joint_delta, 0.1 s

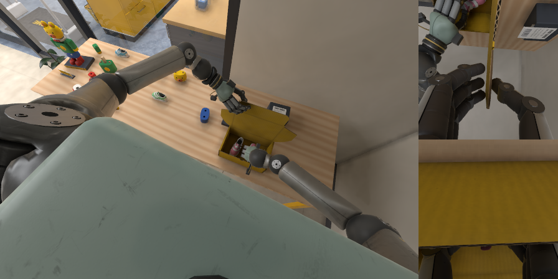R joints 33 24 -81 87 -21 -58 3, 480 -32 31, 43 7 -90, -15 99 0, 24, tips 0 -23 145, 23 18 146, 0 19 145, -23 17 145. L joints 41 43 -47 86 -62 16 -60, 555 95 279, 7 -84 -54, 100 8 0, 8, tips 0 12 145, 23 -14 146, 0 -13 146, -23 -10 146. Torso joints 904. Base. Camera 108 29 849, 37 20 -91, 47 -88 0

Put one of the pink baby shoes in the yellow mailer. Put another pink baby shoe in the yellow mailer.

R499497499494499501499485t500512496i500496499m500492498r500498500 L500500500500500500501492t500495500i500504500m500504500r500505500 B500500500
